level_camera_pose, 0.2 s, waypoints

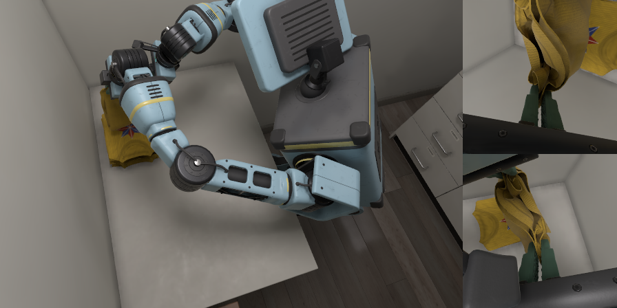R -188 775 649, -49 86 14, -21 -27 94, 7. L -306 774 595, -50 83 24, 20 38 -90, 6. Base. Camera 1053, 7 89 45, 100 -8 0
R453694412451586514479473594007 L424694399450583524520538410006 B500500500

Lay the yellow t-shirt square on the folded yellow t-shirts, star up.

R450695415451585519481468593007 L420695402449581531516544411006
